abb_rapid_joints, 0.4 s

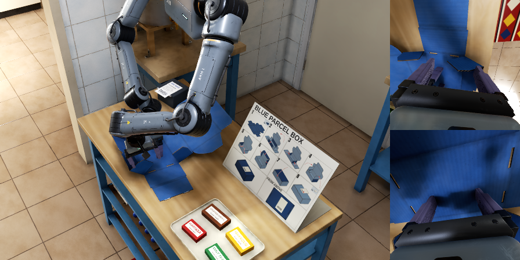R joints 33 11 -101 76 -48 -47 -37, 212 -11 15, 0 0 -100, -1 -100 0, 93. L joints 34 28 -73 83 -74 -32 33, 298 117 95, -23 -10 -97, 96 -18 -21, 94. Torso joints 672. Base. Camera 659 1280 1282, -34 -68 -65, -89 45 0
T_ROB_R: MoveAbsJ [33.3,11.4,-101.4,76.4,-48.2,-47.0,-37.0], vmax, fine, tool0;
T_ROB_R: g_MoveTo 93.1;
T_ROB_L: MoveAbsJ [33.5,28.0,-73.2,83.2,-73.6,-31.9,32.9], vmax, fine, tool0;
T_ROB_L: g_MoveTo 94.0;
Set_torso [671.7];
Set_base [0.0,0.0,0.0];

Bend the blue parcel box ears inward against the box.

T_ROB_R: MoveAbsJ [32.8,10.1,-102.1,73.6,-47.0,-46.6,-37.9], vmax, fine, tool0;
T_ROB_R: g_MoveTo 94.0;
T_ROB_L: MoveAbsJ [37.0,26.3,-82.9,87.3,-75.7,-33.8,49.2], vmax, fine, tool0;
T_ROB_L: g_MoveTo 63.2;
Set_torso [670.1];
Set_base [-0.1,0.0,0.0];
